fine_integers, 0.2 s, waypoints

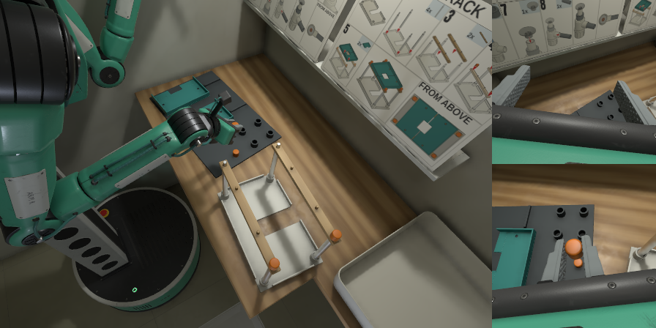R 436 -153 990, 75 23 -62, 29 -96 0, 21. L 556 156 1233, 75 -45 -48, -54 -84 -6, 110. Base. Camera 137 -609 1610, 34 44 -83, 84 -54 6
43555,-15275,98984,-26905,-3991,-13045,2055,55601,15566,123300,23963,-7549,14482,11000,0,0,0

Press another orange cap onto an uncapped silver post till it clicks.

44813,-19499,101603,-27060,-3668,-13108,0,55618,15511,123297,23966,-7558,14489,11000,8,-14,1
